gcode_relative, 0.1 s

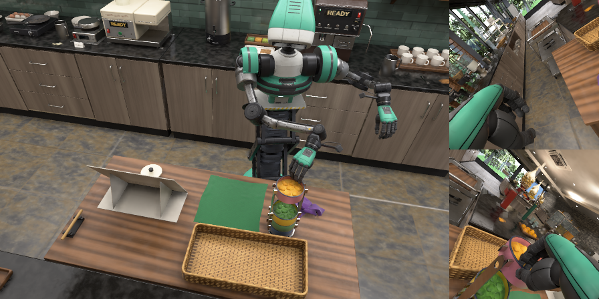R 641 -47 1105, 29 -27 -92, 72 -57 40, 0, tips 16 41 124, 21 56 126, 5 53 125, -12 56 121, -28 52 110. L 401 399 1137, 18 1 -98, -98 1 -18, 28, tips 15 -25 124, 21 -69 125, 5 -68 125, -13 -69 121, -28 -71 109. Base. Camera 1527 -436 2103, -74 6 -67, 7 100 1

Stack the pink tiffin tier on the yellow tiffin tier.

T1 G91 G1 X-0.6 Y0.2 Z-13.6
